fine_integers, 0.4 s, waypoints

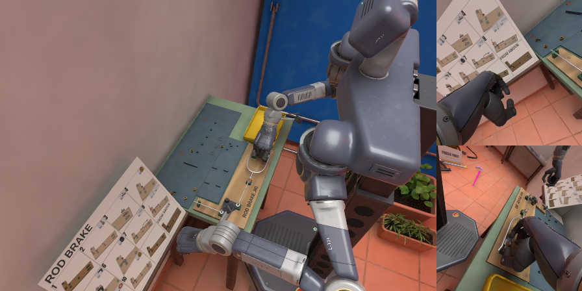R 263 -88 19, -2 0 -100, 1 100 0, 13, tips 18 27 106, 18 66 108, 7 44 73, -10 41 64, -22 40 57. L 361 396 65, 0 0 -100, -100 1 0, 3, tips 18 -34 106, 18 -60 108, 7 -44 74, -10 -40 66, -22 -39 60. Base. Camera 138 705 1005, 26 -59 -76, -92 -39 0
26295,-8833,1902,-135,-31257,-4,1294,1775,2726,10637,1755,6629,10783,657,4410,7309,-980,4093,6362,-2192,4008,5733,36129,39642,6472,22095,-22290,34,344,1767,-3374,10629,1845,-6042,10774,658,-4394,7424,-976,-4002,6589,-2171,-3870,5953,0,0,0

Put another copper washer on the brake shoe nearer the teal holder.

26306,-8828,4665,-136,-31258,-5,1313,1769,2761,10637,1756,6633,10779,657,4358,7442,-976,4057,6654,-2118,3872,5971,36113,39647,6475,22093,-22287,36,339,1778,-3381,10629,1862,-6077,10772,657,-4399,7439,-980,-4076,6529,-2153,-3873,5959,-14,15,1
